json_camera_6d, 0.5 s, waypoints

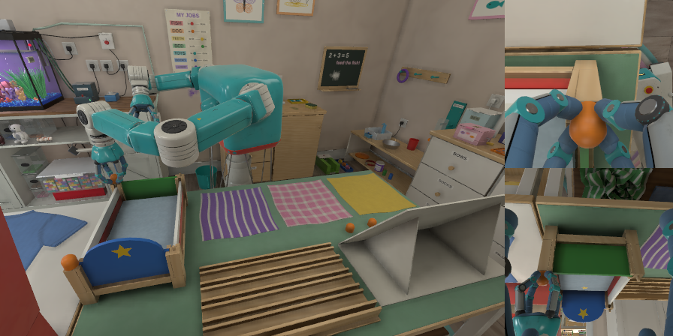R -417 -156 894, 15 99 -5, 86 -15 -49, 126, tips 0 -73 123, 72 0 123, 0 72 123, -72 0 123. L -450 34 752, -4 87 49, -85 -29 44, 17, tips 0 15 121, 16 0 121, 0 -15 122, -14 0 122. Base. Camera 546, 3 -87 -50
{"right": {"position": [-0.417, -0.156, 0.894], "rotation": [0.488, -0.032, 0.872, 0.860, -0.152, -0.486], "gripper": 0.126, "thumb": [0.000, -0.073, 0.123], "index": [0.072, 0.000, 0.123], "middle": [0.000, 0.072, 0.123], "ring": [-0.072, 0.000, 0.123]}, "left": {"position": [-0.450, 0.034, 0.752], "rotation": [-0.531, 0.399, -0.748, -0.846, -0.295, 0.444], "gripper": 0.017, "thumb": [0.000, 0.015, 0.121], "index": [0.016, 0.000, 0.121], "middle": [0.000, -0.015, 0.122], "ring": [-0.014, 0.000, 0.122]}, "base": [0.000, 0.000, 0.000]}

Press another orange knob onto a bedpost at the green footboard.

{"right": {"position": [-0.418, -0.156, 0.894], "rotation": [0.488, -0.033, 0.872, 0.860, -0.152, -0.487], "gripper": 0.126, "thumb": [0.000, -0.073, 0.123], "index": [0.072, 0.000, 0.123], "middle": [0.000, 0.072, 0.123], "ring": [-0.072, 0.000, 0.123]}, "left": {"position": [-0.449, 0.046, 0.759], "rotation": [-0.531, 0.405, -0.744, -0.847, -0.288, 0.448], "gripper": 0.002, "thumb": [0.000, -0.018, 0.093], "index": [-0.025, 0.000, 0.079], "middle": [0.000, 0.029, 0.074], "ring": [0.029, 0.000, 0.075]}, "base": [0.000, 0.000, 0.000]}
